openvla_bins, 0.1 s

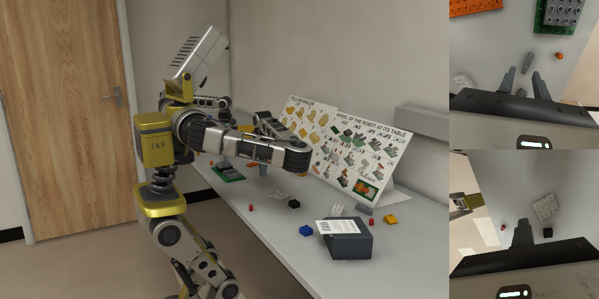R 147 89 1401, 4 95 31, 88 -18 44, 0. L 8 -27 1842, 4 95 32, -97 11 -20, 35. Base. Camera 644, -4 -95 -32

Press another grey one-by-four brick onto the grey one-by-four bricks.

128 128 128 128 128 128 0 125 134 129 129 133 131 82 128 128 128
